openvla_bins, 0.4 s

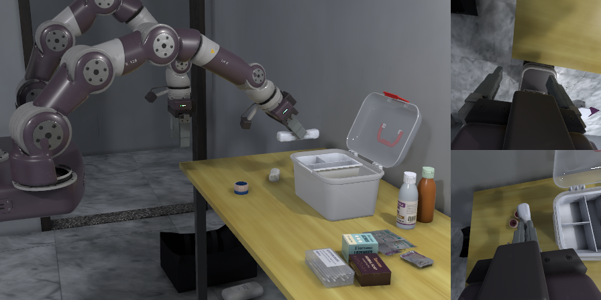R 197 -48 1556, 62 60 51, 40 32 -86, 6. L -133 -35 1709, 0 96 28, 31 26 -91, 94. Camera 1255, -1 -96 -28

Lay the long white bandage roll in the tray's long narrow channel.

149 139 57 121 144 130 18 128 128 128 128 128 128 255
